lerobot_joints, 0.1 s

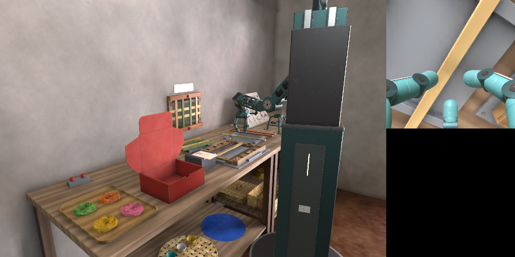R joints -59 36 64 -38 -87 -110, 400 407 72, 0 0 -100, -97 22 0, 35, tips 0 -25 153, 22 13 153, -22 13 153. Torso joints 713. Base. Camera -1279 55 492, 89 39 -23, 39 -92 -3
{"j1.pos": -59.4, "j2.pos": 35.7, "j3.pos": 64.4, "j4.pos": -38.0, "j5.pos": -86.7, "j6.pos": -110.1, "grip.pos": 24, "thumb_x.pos": 0.0, "thumb_y.pos": -25.4, "thumb_z.pos": 152.6, "index_x.pos": 22.5, "index_y.pos": 13.0, "index_z.pos": 152.7, "middle_x.pos": -22.5, "middle_y.pos": 13.0, "middle_z.pos": 152.7, "t1.pos": 713.4, "forward.pos": 0.0, "left.pos": 0.0, "turn_left.pos": 0.0}

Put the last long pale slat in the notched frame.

{"j1.pos": -59.4, "j2.pos": 35.5, "j3.pos": 63.1, "j4.pos": -38.1, "j5.pos": -85.4, "j6.pos": -109.3, "grip.pos": 24, "thumb_x.pos": 0.0, "thumb_y.pos": -24.7, "thumb_z.pos": 152.9, "index_x.pos": 22.5, "index_y.pos": 12.4, "index_z.pos": 152.6, "middle_x.pos": -22.4, "middle_y.pos": 13.3, "middle_z.pos": 152.6, "t1.pos": 713.4, "forward.pos": 0.0, "left.pos": 0.0, "turn_left.pos": 0.0}
